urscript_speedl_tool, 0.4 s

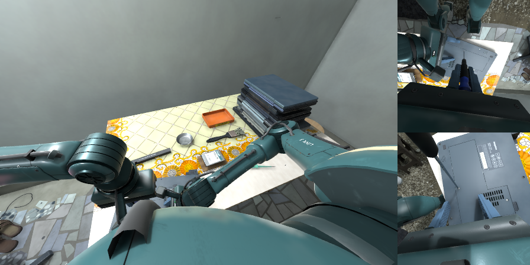R -111 534 129, -57 82 -5, -10 -1 99, 66. L -152 382 120, -1 100 0, -98 0 -21, 17. Base. Head -20 45. Camera 573, 0 71 71, 100 0 0

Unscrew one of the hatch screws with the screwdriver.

speedl(in_tool([0.000, 0.000, 0.000, 0.00, 0.00, 0.00]), a=5) # right
rq_move(103) # right
speedl(in_tool([0.003, 0.008, 0.000, 0.00, 0.00, -2.24]), a=5) # left
rq_move(255) # left
set_base([0.000, 0.000, 0.000])
set_head([0.00, 0.00])
